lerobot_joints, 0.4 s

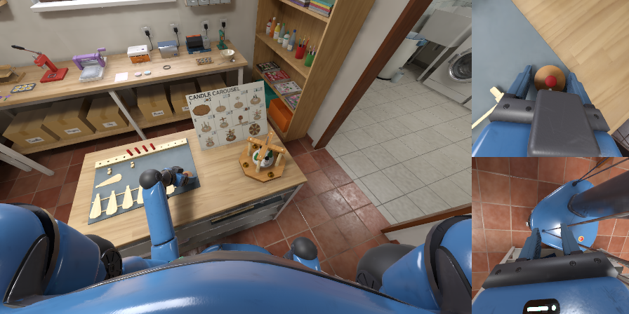R joints 1 -46 132 0 -106 -40, 83 -216 697, -34 1 -94, -58 79 22, 40. L joints 19 -7 124 25 -90 -40, 471 253 810, 52 -27 -81, -46 -89 0, 72. Torso joints 582. Base. Camera 103 2 1498, 58 2 -82, 3 -100 0
{"right_j1.pos": 1.4, "right_j2.pos": -46.0, "right_j3.pos": 131.7, "right_j4.pos": -0.1, "right_j5.pos": -105.6, "right_j6.pos": -39.6, "right_grip.pos": 42, "left_j1.pos": 19.4, "left_j2.pos": -7.3, "left_j3.pos": 123.9, "left_j4.pos": 25.2, "left_j5.pos": -90.2, "left_j6.pos": -40.3, "left_grip.pos": 76, "t1.pos": 582.3, "forward.pos": 0.0, "left.pos": 0.0, "turn_left.pos": 0.0}

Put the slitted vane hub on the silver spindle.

{"right_j1.pos": 1.4, "right_j2.pos": -46.0, "right_j3.pos": 131.7, "right_j4.pos": -0.1, "right_j5.pos": -105.6, "right_j6.pos": -39.6, "right_grip.pos": 42, "left_j1.pos": 19.2, "left_j2.pos": -7.4, "left_j3.pos": 124.2, "left_j4.pos": 24.8, "left_j5.pos": -90.0, "left_j6.pos": -40.4, "left_grip.pos": 34, "t1.pos": 582.2, "forward.pos": -0.1, "left.pos": 0.1, "turn_left.pos": 0.0}
